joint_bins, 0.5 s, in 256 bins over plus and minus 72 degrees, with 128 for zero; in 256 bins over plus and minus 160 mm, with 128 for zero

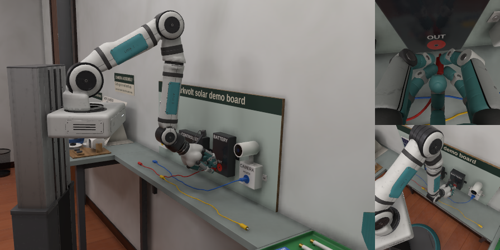R joints -20 51 135 -6 -58 143, 514 191 106, 70 35 -62, -18 -75 -63, 23, tips 0 -20 147, 19 -7 146, 8 15 148, 13 -17 93, -5 -5 143. Torso joints 871. Base. Camera 416 -1256 567, 0 98 -19, 100 0 1

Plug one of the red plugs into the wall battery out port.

137 130 125 107 125 125 12 128 128 128 128 128 128 128 128 128 128 128 128 128 128 128 128 128 128 128
